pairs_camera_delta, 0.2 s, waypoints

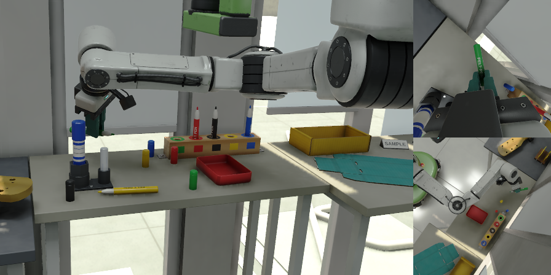R -261 -21 1124, -17 71 68, 36 -60 72, 13. Camera 420, 7 -95 -30

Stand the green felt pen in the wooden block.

position x=+14 y=-12 z=+8 rotation rx=+5.1 ry=-3.5 rz=-7.7 grip=-13
